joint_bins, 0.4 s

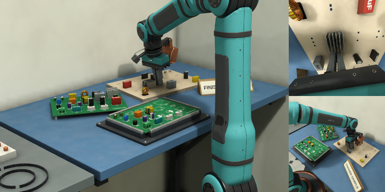R joints 25 -1 116 -13 62 77, 553 -275 26, -3 -20 -98, 99 -11 -1, 5. Base. Camera -585 1161 601, 61 -72 -33, -77 -64 -1

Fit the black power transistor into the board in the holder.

125 127 130 120 126 137 0 128 128 128
